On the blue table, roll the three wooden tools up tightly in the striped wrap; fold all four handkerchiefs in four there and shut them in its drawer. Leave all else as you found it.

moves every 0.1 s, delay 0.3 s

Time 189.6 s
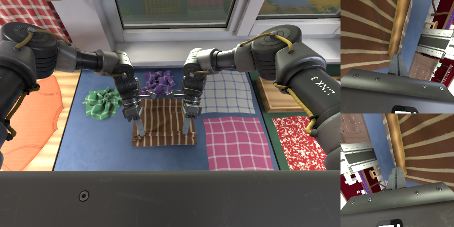C561 R519665311483570430496570571002e569574327 L475665310524570432504430429002e421572326 E500562

R500500500
hold
hold
R500500500500500500511 L500500500500500500511
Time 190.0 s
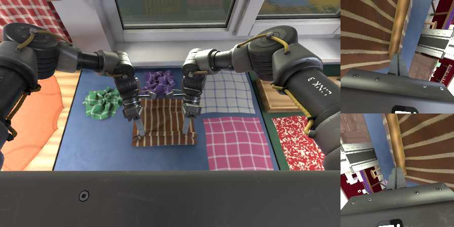C561 R518665312483569430496571570002e567575327 L475665310524569432504430429002e422572327 E500562

hold
R500500500
hold
hold
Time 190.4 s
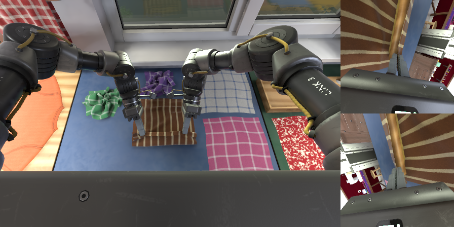C561 R518665312483569430496571571002e567575327 L475665310524569432504430429012e421572326 E500562

hold
hold
hold
R500500501 L500500501
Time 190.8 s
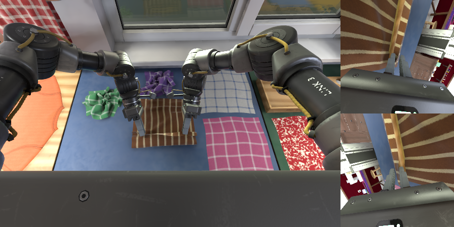C561 R518666312483569430496571570013e567575327 L475665310524569432504430429013e422572326 E500562

R500500502 L500500502
R500501504 L500501503
R500502505 L500502505
R500502506 L500502506
R500503506 L500502507
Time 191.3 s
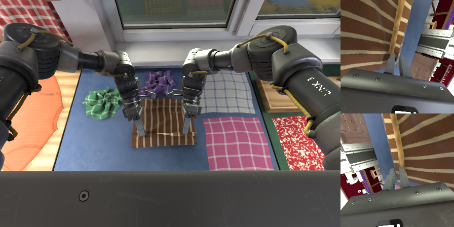C561 R518666312483569430496571570013e566575327 L475665310524569432504430429013e422572327 E500562

R499502507 L500502507
R499502507 L500502507
R500501507501500500506 L499502507500500500506
R500501508502500500500 L499501508501500500500
